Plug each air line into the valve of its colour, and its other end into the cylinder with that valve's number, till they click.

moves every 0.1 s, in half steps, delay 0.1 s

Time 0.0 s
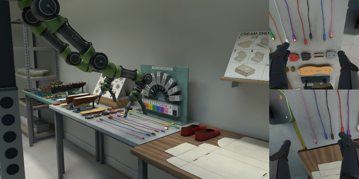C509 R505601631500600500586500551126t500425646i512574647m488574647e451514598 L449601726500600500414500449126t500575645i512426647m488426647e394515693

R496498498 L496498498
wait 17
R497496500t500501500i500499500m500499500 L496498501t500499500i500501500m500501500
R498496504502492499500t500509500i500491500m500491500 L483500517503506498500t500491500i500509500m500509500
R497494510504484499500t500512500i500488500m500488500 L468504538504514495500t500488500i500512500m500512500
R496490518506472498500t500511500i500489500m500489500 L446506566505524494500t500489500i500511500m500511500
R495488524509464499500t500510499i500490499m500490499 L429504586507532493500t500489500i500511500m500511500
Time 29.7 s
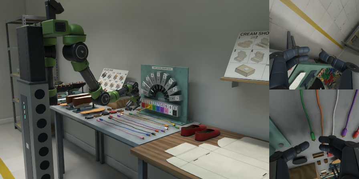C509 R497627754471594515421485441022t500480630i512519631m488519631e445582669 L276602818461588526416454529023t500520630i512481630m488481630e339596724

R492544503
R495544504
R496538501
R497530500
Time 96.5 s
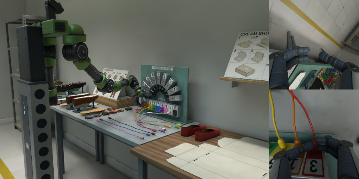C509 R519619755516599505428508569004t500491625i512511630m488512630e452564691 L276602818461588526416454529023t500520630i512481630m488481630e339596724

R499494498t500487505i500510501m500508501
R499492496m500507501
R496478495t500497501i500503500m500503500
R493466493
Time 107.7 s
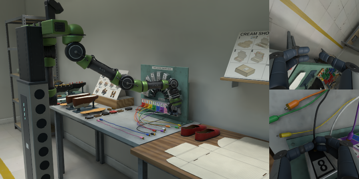C509 R574619690486593534434465566003t500491626i512511631m488512631e489553656 L276601817461588526416454529023t500520630i512481630m488481630e339596724

hold
hold
R505496504
R499496498
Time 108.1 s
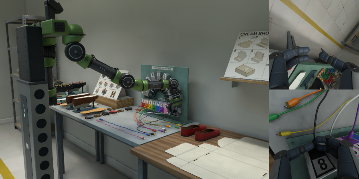C509 R575619690486593534434466566003t500491626i512511631m488512631e490551656 L276602817461588526416454529023t500520630i512481630m488481630e339596724

R498496497
hold
hold
R501496502
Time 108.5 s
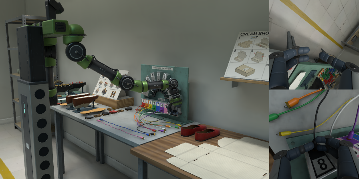C509 R575619690487593534433466566003t500491626i512511631m488512631e488554656 L277601818460588526416454529023t500520630i512481630m488481630e340596724

hold
hold
hold
hold
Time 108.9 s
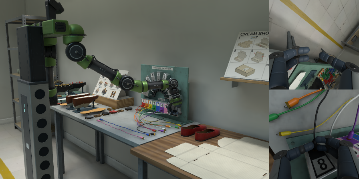C509 R575619690486593534433466566003t500491626i512511631m488512631e489554656 L277601817460588526416454529023t500520630i512481630m488481630e339596724

R500494500t500519484i500481486m500479486
Rt500509494i500491493m500489493
R499492498t500494502i500504498m500502498
Rt500489504i500508500m500507500
R500492497t500487504i500509500m500508500
R499492496
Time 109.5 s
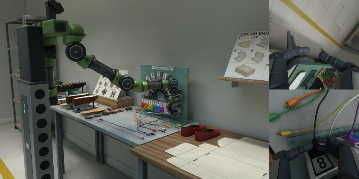C509 R575618690487593535433466566010t500487627i512514630m488514630e488554656 L277601817460588526416454529023t500520630i512481630m488481630e339596724

R501482492t500497501i500503500m500503500
R501468487500498500500
R489456474500494500500t500501500i500499500m500499500
R469450463502490499500
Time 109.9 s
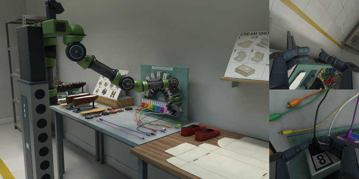C509 R575616690487593534433466566024t500479630i512520631m488520631e488554655 L277601817460588526416454529023t500520630i512481630m488481630e339596724

R431458469503482498500
R399468486502474496500
R373484505502466496500
R364494519504460495500
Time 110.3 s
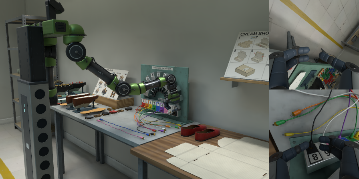C509 R567610685485593534428466560023t500479630i512519631m488519631e481565652 L277601817460588526416454529023t500520630i512481630m488481630e339596724

R359504527505458496500
R360508532505456496500
R360510532506454495500
R362510530506454495500
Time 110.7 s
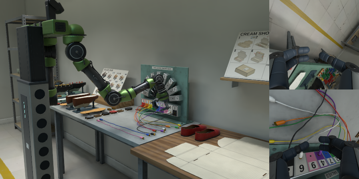C509 R546609689481593532415468543023t500479630i512519631m488519631e465579650 L277602817460588526416454529023t500520630i512481630m488481630e339596724

R362512530505454494500
R363512532505454494500
R363512532504454495500
R363512532505454496500
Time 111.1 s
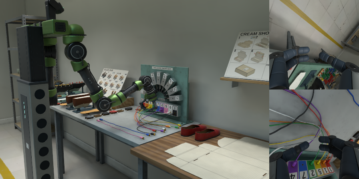C509 R524611694477593529406471519023t500479630i512519631m488519631e448588647 L277601817460588526416454529023t500520630i512481630m488481630e339596724

R362514530505454496500
R363516529506454495500
R363516529506454495500
R365516531506456495500
